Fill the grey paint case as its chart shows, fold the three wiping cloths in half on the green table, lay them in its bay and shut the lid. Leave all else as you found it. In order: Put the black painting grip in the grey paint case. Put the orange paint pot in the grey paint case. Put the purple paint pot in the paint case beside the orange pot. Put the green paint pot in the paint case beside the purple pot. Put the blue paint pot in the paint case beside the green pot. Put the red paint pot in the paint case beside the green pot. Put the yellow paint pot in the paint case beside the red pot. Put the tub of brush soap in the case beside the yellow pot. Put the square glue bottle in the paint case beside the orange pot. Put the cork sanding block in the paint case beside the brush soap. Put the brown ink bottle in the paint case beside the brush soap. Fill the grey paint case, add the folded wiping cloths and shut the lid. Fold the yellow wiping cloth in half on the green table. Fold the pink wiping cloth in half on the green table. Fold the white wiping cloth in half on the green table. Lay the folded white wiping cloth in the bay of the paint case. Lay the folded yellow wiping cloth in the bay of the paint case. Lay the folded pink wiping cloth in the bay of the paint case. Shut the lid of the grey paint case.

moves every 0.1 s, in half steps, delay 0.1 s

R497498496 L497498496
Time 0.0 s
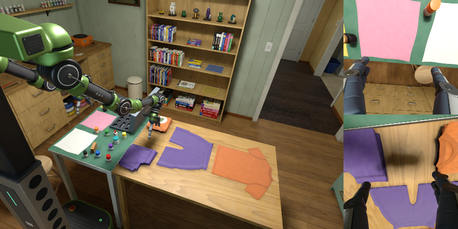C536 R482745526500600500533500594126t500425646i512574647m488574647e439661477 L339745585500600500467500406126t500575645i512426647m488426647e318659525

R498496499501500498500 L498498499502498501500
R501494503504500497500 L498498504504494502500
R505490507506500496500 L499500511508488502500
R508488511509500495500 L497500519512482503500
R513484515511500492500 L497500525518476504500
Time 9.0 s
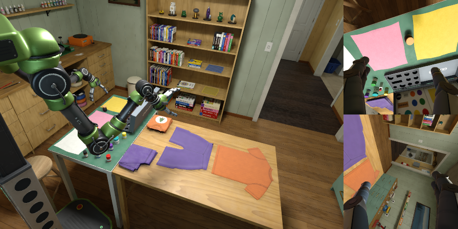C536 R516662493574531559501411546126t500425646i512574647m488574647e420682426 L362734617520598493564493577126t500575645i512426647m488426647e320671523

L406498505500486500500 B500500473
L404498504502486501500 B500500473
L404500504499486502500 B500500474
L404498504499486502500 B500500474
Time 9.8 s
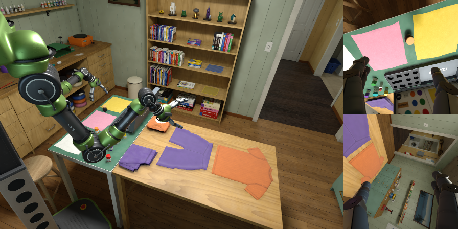C536 R524662464583531547508411545126t500425646i512574647m488574647e420682414 L362734617520598492564493577126t500575645i512426647m488426647e324675522

L406498505502486501500 B500500474
L407500504500486500500 B500500474
L407500504500486500500 B500500474
L409498504500486500500 B500500475
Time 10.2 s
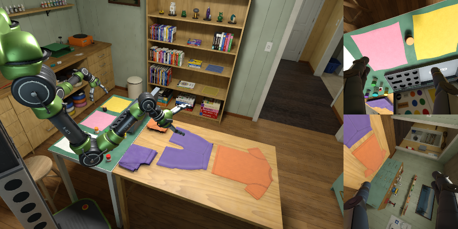C536 R527662452586531541511411545126t500425646i512574647m488574647e419682408 L362734617520598493564493577126t500575645i512426647m488426647e326676522

L411498505500486500500 B500500476
L413498504500488500500 B500500476
L415498505500488500500 B500500476
L418498504499488502500 B500500477
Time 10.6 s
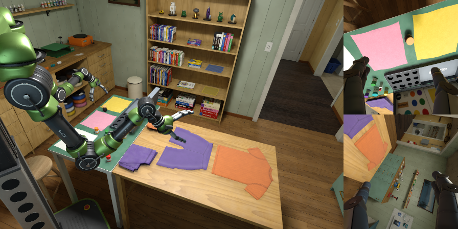C536 R528662438589531534515411544126t500425646i512574647m488574647e417682403 L362734617520598493564493577126t500575645i512426647m488426647e329677521

L420498505499488502500 B500500478
L422498504499488502500 B500500479
L425498503502488501500 B500500480
L427498504502490501500 B500500480
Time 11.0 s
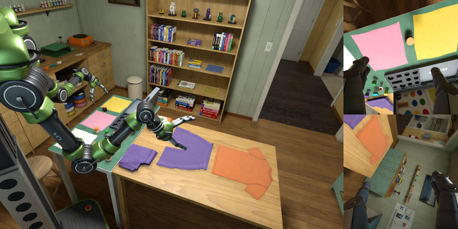C536 R529662426591531528517411543126t500425646i512574647m488574647e416682398 L362734617520598492564493577126t500575645i512426647m488426647e331678521

L429498503502490501500 B500500481
L434498503500490500500 B500500482
L437498502500490500500 B500500483
L441498502500492500500 B500500484
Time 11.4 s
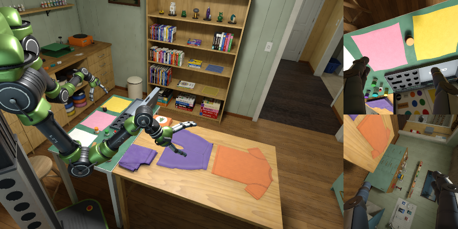C536 R528662416592531524520411542126t500425646i512574647m488574647e414682394 L362734617519598493564493577126t500575645i512426647m488426647e333678521

L445498502500492500500 B500500485
L448498501500492500500 B500500487
L453498501 B500500488
L457498501500494500500 B500500489
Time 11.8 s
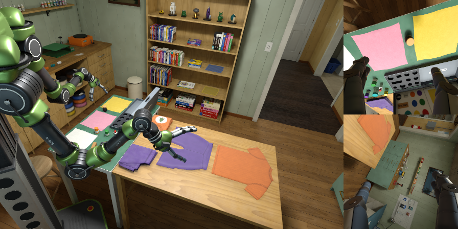C536 R528662408593531520522411541126t500425646i512574647m488574647e413682391 L361734617520598493563493577126t500575645i512426647m488426647e335678521

L462498501500494500500 B500500489
L466498501 B500500491
L469498500500496500500 B500500492
L473498500500496500500 B500500494
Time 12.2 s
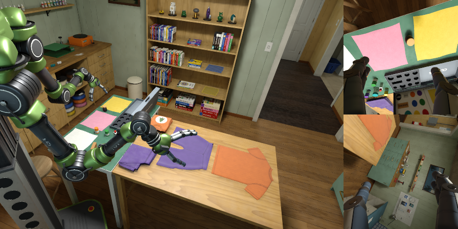C536 R527662402593531517523411540126t500425646i512574647m488574647e412682389 L361734617520598493563493577126t500575645i512426647m488426647e336679521

L478498500 B500500495
L482498500 B500500496
L487498498
L492498498 B500500498
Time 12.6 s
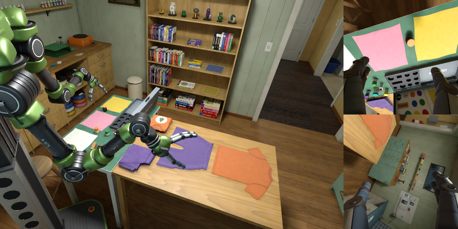C536 R527662399594531515523411540126t500425646i512574647m488574647e411682388 L360734617520598493563493577126t500575645i512426647m488426647e336679521

hold
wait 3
R499502497
R499508497e502508501 L499496497e500508500
R499514497e502516501 Le500516500
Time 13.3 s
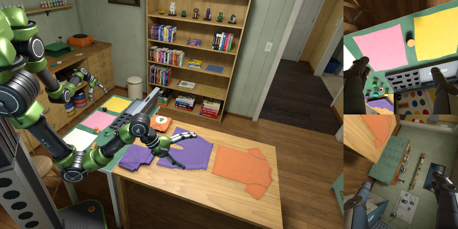C536 R527662398594531515523411540126t500425646i512574647m488574647e411682388 L360734617520598493563493577126t500575645i512426647m488426647e336679521

R497522496e502524501 Le500524500
R497528496e502530501 Le501530503
R499534497e502536501 Le501534503
R499540497e502542501 Le500540504
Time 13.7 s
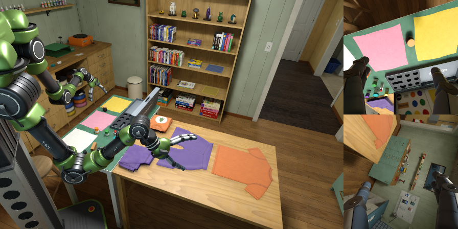C536 R527665398594531515523411540126t500425646i512574647m488574647e411685388 L360734617520598493563493577126t500575645i512426647m488426647e336681521

R499546497e502546501 Le500546504
R499550497e502552501 Le501550507
R499554497e502556501 Le501552507
R499558497e500558500 Le500554509
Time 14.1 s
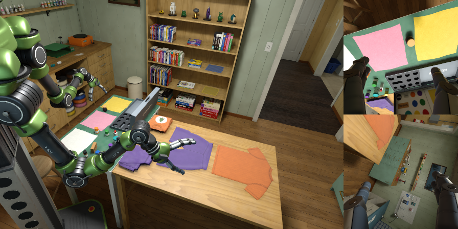C536 R527671398594531515523411540126t500425646i512574647m488574647e411691388 L360734617520598493563493577126t500575645i512426647m488426647e336688521

R499560497e500558500 Le501554512
R497560496e498560499 Le501554512
R497560496e500560500 Le500554513
R497560496e500560500 Le502554514
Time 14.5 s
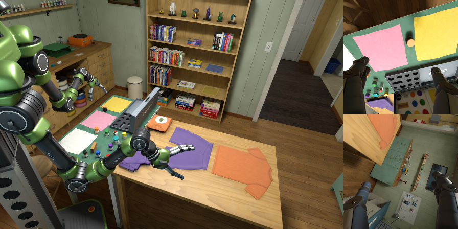C536 R527680398594531515523411540126t500425646i512574647m488574647e411700388 L360734617520598493563493577126t500575645i512426647m488426647e336696522

R499560497e502560501 Le501552516
R499556497e502558501 Le500552518
R499554497e504558500 Le500550518
R498548499e504552500 Le501546516
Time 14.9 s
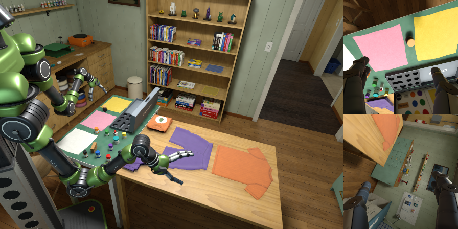C536 R527690398594531515523411540126t500425646i512574647m488574647e411710388 L360733617520598493563493577126t500575645i512426647m488426647e336705524

R498542499e504546502 Le501540516
R499536497e502538501 Le500532513
R499530497e502532501 Le501526512
R499524497e500524500 L499500497
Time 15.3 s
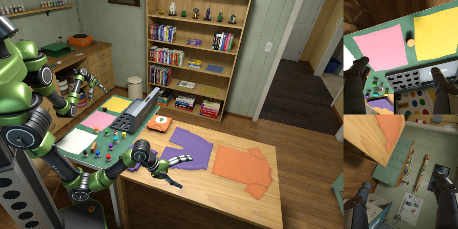C536 R527697399594531515523411540126t500425646i512574647m488574647e411717388 L360734617520598493563493577126t500575645i512426647m488426647e336711527

R499518497e500518500
hold
hold
hold
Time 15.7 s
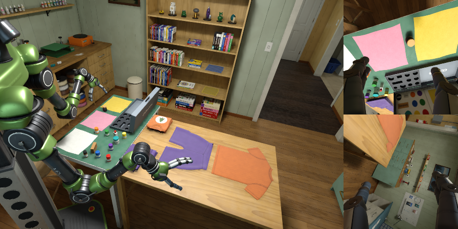C536 R527700399594531515523411540126t500425646i512574647m488574647e411720388 L360734617520598493563493577126t500575645i512426647m488426647e336714528

hold
L500502500502504501500t500496500i500504500m500504500
L501506503502510501500t500488500i500512500m500512500
L502510505504516502500t500488500i500512500m500512500
L502514505504518502500t500489500i500511500m500511500
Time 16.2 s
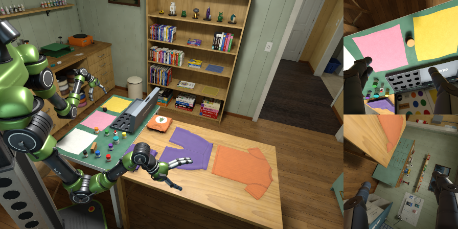C536 R527701398594531515523411540126t500425646i512574647m488574647e411720388 L360734617519598493565493575115t500567646i512435647m488435647e336714528

L503516508503522504500t500489500i500511500m500511500
L503518508505524504500t500489500i500511500m500511500
L505520509505528504500t500489500i500511500m500511500
L505520509505528504500t500489500i500511500m500511500
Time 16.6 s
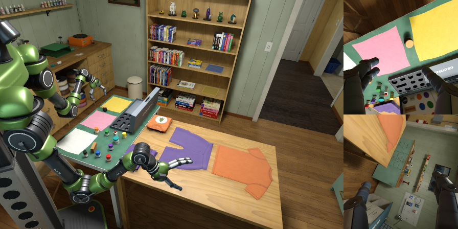C536 R527701399594531515523411540126t500425646i512574647m488574647e411720388 L361737619516598492574493567088t500553646i512448647m488448647e336713530

L505520509505528504500t500489500i500511500m500511500
L504520511505528504500t500489500i500511500m500511500
L504520511505528503500t500500499i500501500m500501500
L504520511505528503500t500491498i500507499m500507499
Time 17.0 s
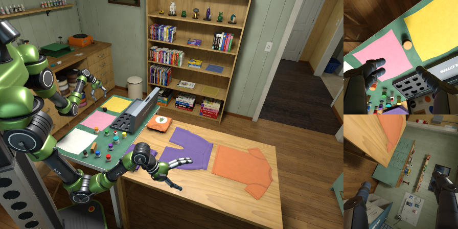C536 R527701399594531515523411540126t500425646i512574647m488574647e411720388 L362740620513599492583494555062t500540646i512461647m488461647e337712532

L503520508507528504500t500496500i500504500m500504500
L505520509506528505500t500495500i500505500m500505500
L505520509506528505500t500490499i500508499m500508499
L505520509505528504500t500499500i500501500m500501500
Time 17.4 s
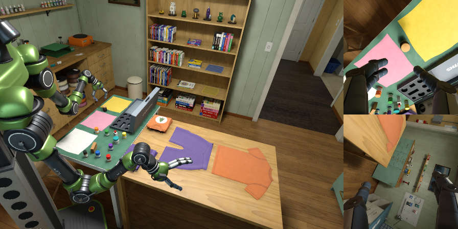C536 R527701399594531515523411540126t500425646i512574647m488574647e411721388 L362744622510599494591494542053t500535645i512465647m488465647e337710534

L503520508505528504500
L503520508505528504500
L504520511505528503500i500499500m500499500
L504520511505528503500
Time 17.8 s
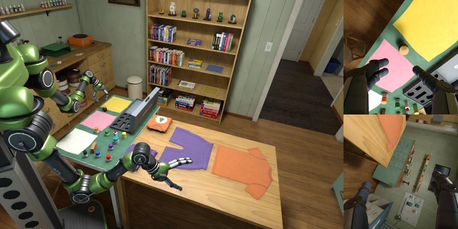C536 R527701399594531515523411540126t500425646i512574647m488574647e411721388 L363747624507600495595495530051t500534645i512466647m488466647e338708537

L505520509505528503500
L505520509505528504500
L505520509506528505500
L505520509506528505500
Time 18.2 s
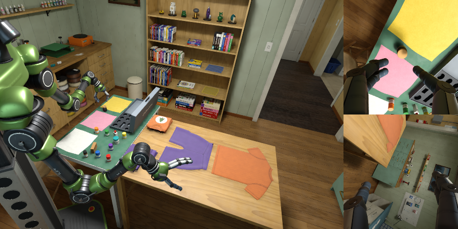C536 R527701399594531515523411540126t500425646i512574647m488574647e411721388 L363751626504600497599497513052t500535645i512466647m488466647e339707539

L503518508505526504500
L503516508505524504500
L502514505504522502500
L503512504504518502500
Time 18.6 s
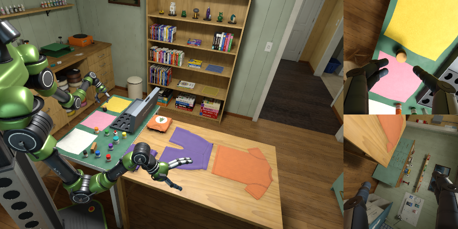C536 R527701399594531515523411540126t500425646i512574647m488574647e411721388 L364754628501600499600499499052t500535645i512466647m488466647e339704542

hold
L500502500502506501500
hold
hold
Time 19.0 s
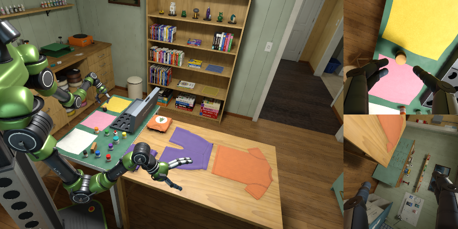C536 R527701399594531515523411540126t500425646i512574647m488574647e411721388 L364755628500600500600500493052t500535645i512466647m488466647e340703543

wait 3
L501496498
hold
hold
L502504496t500498500i500502500m500502500
L502512496t500489498i500508499m500508499
L502522496t500497500i500502500m500502500
L499528497t500489498i500509499m500509499
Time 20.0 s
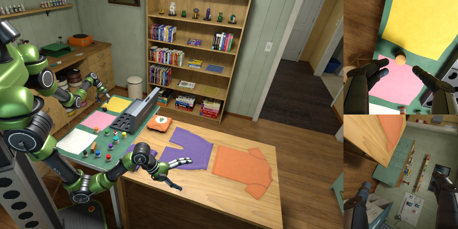C536 R527701399594531515523411540126t500425646i512574647m488574647e411721388 L365756628500600500600500493050t500534645i512467647m488467647e340703543

L499534497t500503501i500499500m500499500
L499536497
L501536498
L501534498
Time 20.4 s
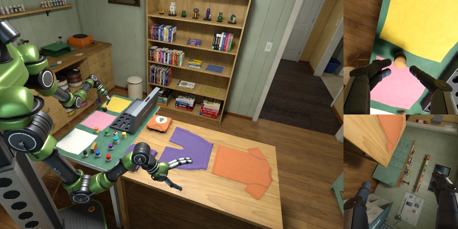C536 R527701399594531515523411540126t500425646i512574647m488574647e411721388 L365761628500600500600500493041t500529645i512471646m488471646e340703543

L501530498
L502524496502502501500
L500516496
hold
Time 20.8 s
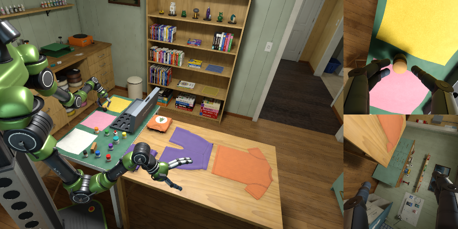C536 R527701399594531515523411540126t500425646i512574647m488574647e411721388 L365766628500600500600500493044t500531645i512470646m488470646e340703544

L499502497500500500500
hold
hold
hold
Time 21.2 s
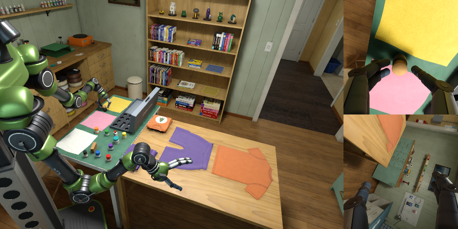C536 R527701399594531515523411540126t500425646i512574647m488574647e411721388 L365768628500600500600500492044t500531645i512470646m488470646e340703544

Lt500496500i500503500m500503500
Lt500495500i500504500m500504500
hold
Lt500495500i500504500m500504500
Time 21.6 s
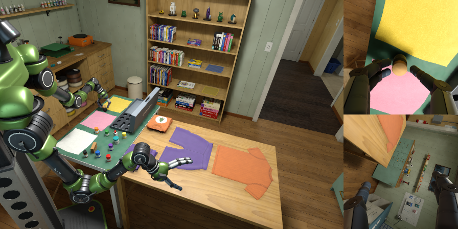C536 R527701399594531515523411540126t500425646i512574647m488574647e411721388 L365768628500600500600500492038t500527645i512473646m488473646e340703544

Lt500495500i500504500m500504500
hold
Lt500496500i500504500m500504500
Lt500496500
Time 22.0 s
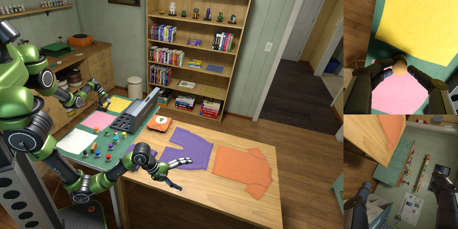C536 R527701399594531515523411540126t500425646i512574647m488574647e411721388 L365768628500600500600500492028t500522645i512477646m488477646e340703544

Lt500496500i500504500m500504500
Lt500499500i500499500m500499500
Lt500496498i500503499m500502499
Lt500492497i500506499m500505499
Lt500490496i500508498m500508498
Li500508498
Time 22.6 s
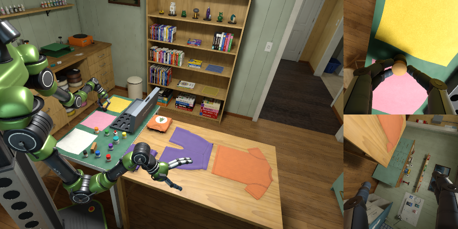C536 R527701399594531515523411540126t500425646i512574647m488574647e411721388 L365768628500600500600500492025t500519645i512478646m488478646e340703544

Li500508498m500508498
hold
hold
L500488496
L503478495
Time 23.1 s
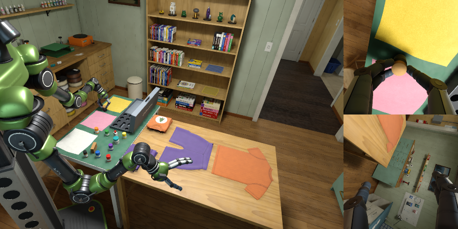C536 R527701399594531515523411540126t500425646i512574647m488574647e411721388 L365767628500600500600500492023t500519644i512478646m488479646e340703544

L504466491
L509458487
L514456476500502500500
L522456464500504500500
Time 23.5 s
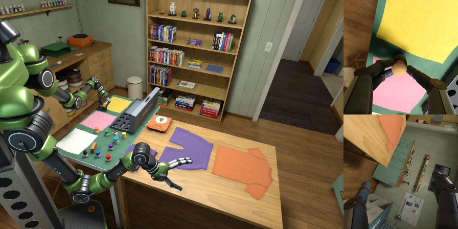C536 R527701399594531515523411540126t500425646i512574647m488574647e411721388 L366764627500600500600500492023t500519644i512478646m488479646e341704543

L530460448500506500500
L539464434500508500500
L544470424500510500500
L548474416498512499500
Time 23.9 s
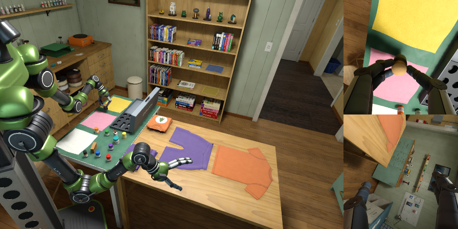C536 R527701399594531515523411540126t500425646i512574647m488574647e411721388 L371757620500600500599500489023t500519644i512478646m488479646e342708537

L549480413498512499500
L551486414498512499500
L550492415500510500500
L549496417500510500500
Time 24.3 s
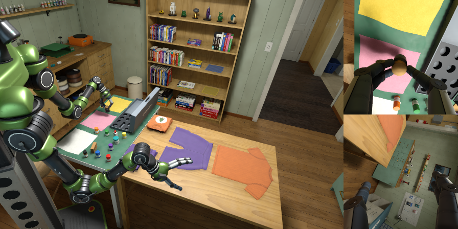C536 R527701398594531515524411540126t500425646i512574647m488574647e411721388 L377755609500600500599500484023t500519644i512478646m488479646e344713528

L548498419500510500500
L548500421500510500500t500492498i500509497
L548502421498512499500
L548504421498512499500
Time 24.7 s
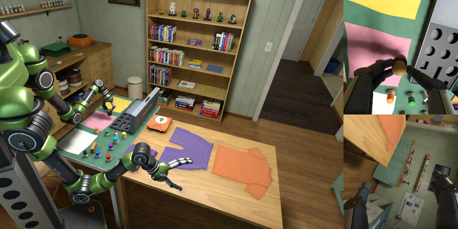C536 R527701398594531515524411540126t500425646i512574647m488574647e411721388 L386754595500600500597500478023t500519645i512478646m488479646e345717519

L546504420498512499500
L548502421500510500500
L546502424500510500500
L544502428500510500500
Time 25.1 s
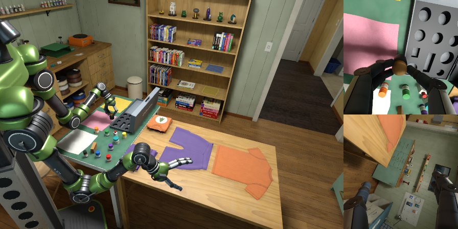C536 R527701398594531515524411540126t500425646i512574647m488574647e411721388 L394755583500600500596500472023t500519645i512479646m488479646e346720511

L538502436
L531502446498508499500
L520500463
hold
